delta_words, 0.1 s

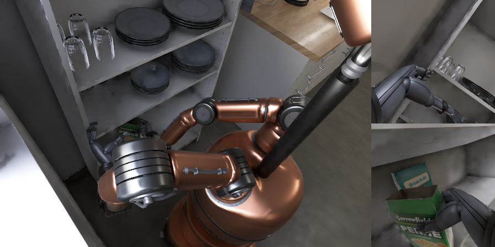R -127 1050 733, -87 42 25, 27 -1 96, 55, tips 12 2 105, 17 73 106, 3 65 106, -10 74 102. L -149 636 430, 27 -6 96, 95 18 -25, 81, tips 13 10 103, 18 -89 104, 3 -89 105, -11 -90 102. Camera 1666, 10 80 59, 99 -13 0

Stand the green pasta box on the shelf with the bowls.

R left 1 up 8 near 1 tipaway 0 close 15t500516501i500497500m501481495r500497500
